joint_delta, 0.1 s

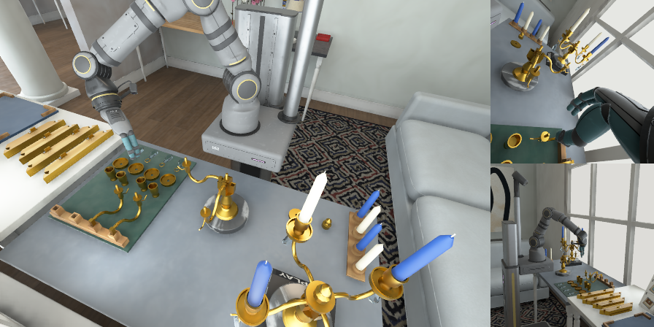R joints 51 19 2 106 42 71 -124, 378 -211 228, 6 6 -100, 58 81 8, 38, tips 12 14 105, 20 65 105, 6 64 105. Torso joints 572. Base. Camera 721 212 656, -69 -20 -70, -34 94 7

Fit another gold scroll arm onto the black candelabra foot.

R506512489520554418539501t500499500i500500500m500500500 B500500500
